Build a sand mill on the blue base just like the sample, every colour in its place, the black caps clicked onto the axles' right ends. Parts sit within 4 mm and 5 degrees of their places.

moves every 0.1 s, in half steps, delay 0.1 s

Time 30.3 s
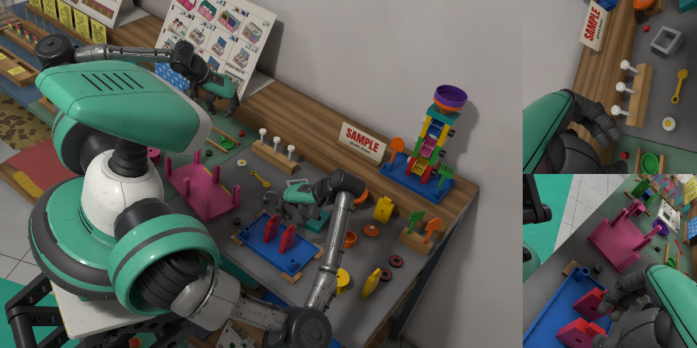C543 R544738471500600503420498560021t515529624i524565625m506565625r490540566l479540559e543728387 L494720552498596526400500493021t515471625i524435625m506435626r490460566l478461560e388686551

Rt500491501i499510502m499492494
Rt500477502i497525502m499482479
Rt500467500i496532500m500480463
Rt500469497i493528496m499490462
Rm501498475
Ri496506498m501500488
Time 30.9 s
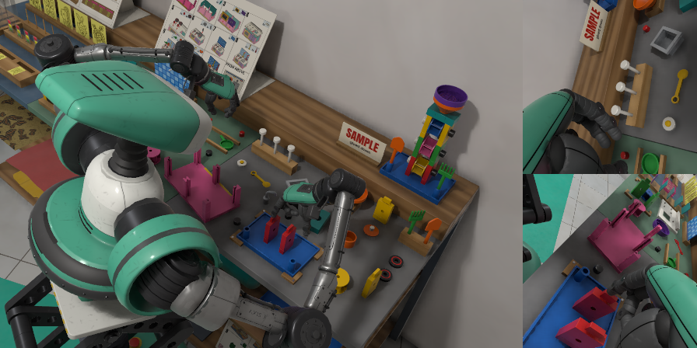C543 R544738471500600503420498560060t515496625i519600626m505543587r490540566l479540559e543728387 L494720552498596526400500493021t515471625i524435625m506435626r490460566l478461560e388686551

hold
hold
hold
R476492503499508498500t500510502i499490502
R450484509497514499500t500516502i499485502
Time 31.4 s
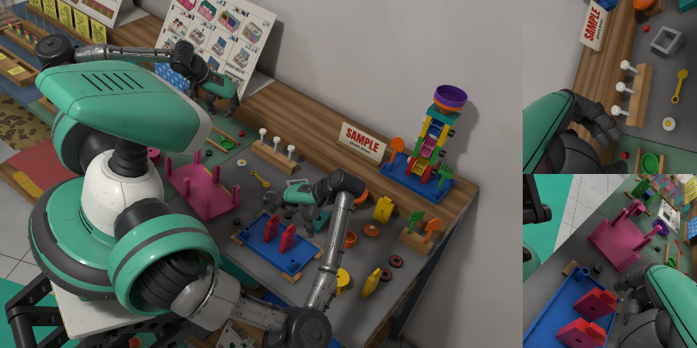C543 R544738471500600503420498560071t515488623i515605624m506543575r490540566l479540559e543728387 L494720552498596526400500493021t515471625i524435625m506435626r490460566l478461560e388686551

R425480527497516499500t500515501i500485501
R410480545498514501500t500510500i500490500
R401482557500512500500t500509500i500490500
R401486560500510500500t500512500i500490500
R402490562500510500500t500511500i500490500
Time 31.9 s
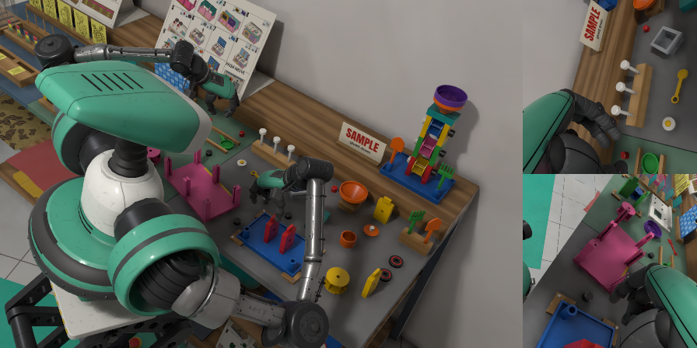C543 R525734479500600501428500569041t515508625i515585626m506543575r490540566l479540559e542729393 L494720552498596526400500493021t515471625i524435625m506435626r490460566l478461560e388686551

R402494562500510500500t500501500i500498500m500500499
R403498563500510500500t501508499i501490499m500500498r500500498l500500499
R404504562501508502500t500501500i500498500m500501500r499500500l500499501
R406510564501508502500t500503499i500496499l500500501
R407514566500508500500t500499500i500503500m500500501r500500501l500500501
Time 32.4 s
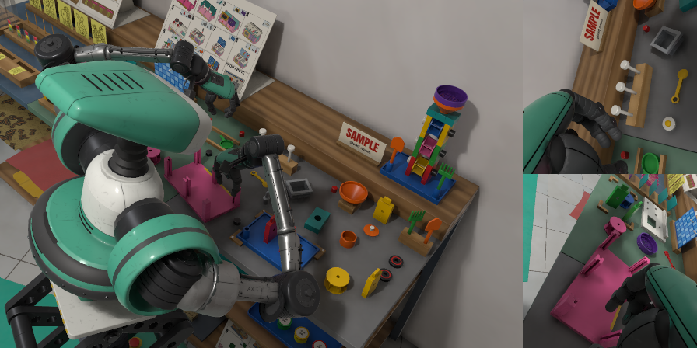C543 R499733495500600500434501575024t515519624i515572625m506543573r490540565l479539559e538730412 L494720552498596526400500493021t515471625i524435625m506435626r490460566l478461560e388686551

R408520565502506499500i500502500
R413524562502506499500
R429524552e472494550
R449520540501504502500e490480534
R474512523e502482515
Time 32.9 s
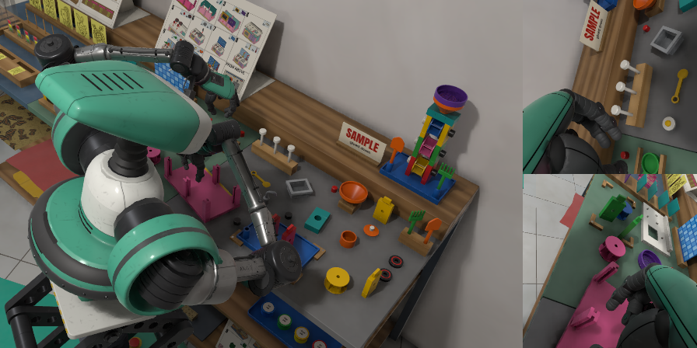C543 R477738511501600499438501579026t515518624i515575625m506543574r490540566l478539560e530729429 L494720552498596526400500493021t515471625i524435625m506435626r490460566l478461560e388686551

hold
R500500500502500499500
hold
hold
R508518493501500502500
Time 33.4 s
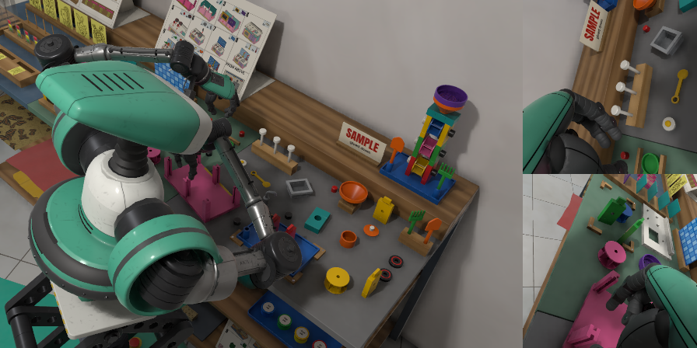C543 R474740514501600500439501579026t515518624i515575625m506543574r490540566l478539560e530726431 L494720552498596526400500493021t515471625i524435625m506435626r490460566l478461560e388686551

R512536488
R510544489
R504538495
R500524500500498500500
hold
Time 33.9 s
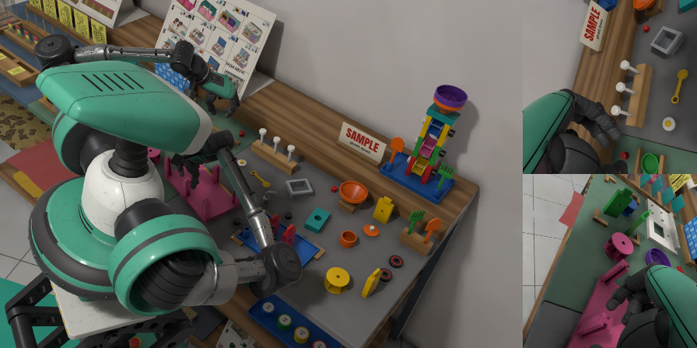C543 R475748512500600500439500579026t515518624i515575625m506543574r490540566l478539560e531731427 L494720552498596526400500493021t515471625i524435625m506435626r490460566l478461560e388686551

hold
hold
Rt500503500i500497500
Rt500505500i500495500
Rt500505500
Rt500505500i500495500
